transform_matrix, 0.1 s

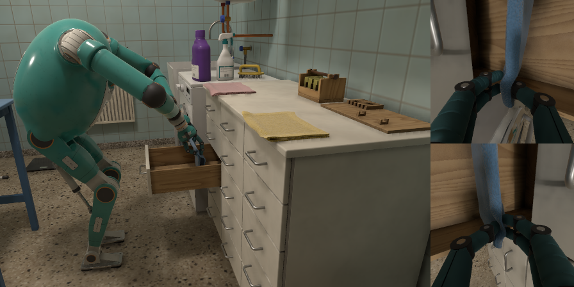R 529 -107 576, 49 0 -87, 87 1 49, 0, tips 0 -10 147, 12 6 147, -12 7 147. L 526 91 578, 48 0 -88, -88 0 -48, 1, tips 0 12 147, 12 -6 148, -12 -6 148. Base. Camera 309 -1533 1133, 19 92 -34, 98 -21 -1
right matrix: -0.011 0.870 0.494 0.529 1.000 0.010 0.005 -0.107 -0.001 0.494 -0.870 0.576; gripper: 0.000; thumb: 0.000 -0.010 0.147; index: 0.012 0.006 0.147; middle: -0.012 0.007 0.147
left matrix: 0.004 -0.878 0.479 0.526 -1.000 -0.002 0.004 0.091 -0.003 -0.479 -0.878 0.578; gripper: 0.001; thumb: 0.000 0.012 0.147; index: 0.012 -0.006 0.148; middle: -0.012 -0.006 0.148
base: 0.000 0.000 0.000

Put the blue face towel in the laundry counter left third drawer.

right matrix: -0.011 0.884 0.467 0.509 1.000 0.010 0.004 -0.107 -0.001 0.467 -0.884 0.557; thumb: 0.000 0.010 0.136; index: 0.012 -0.008 0.141; middle: -0.012 -0.009 0.141
left matrix: 0.004 -0.890 0.457 0.507 -1.000 -0.002 0.004 0.091 -0.002 -0.457 -0.890 0.559; gripper: 0.000; thumb: 0.000 -0.009 0.137; index: 0.012 0.011 0.140; middle: -0.012 0.010 0.141
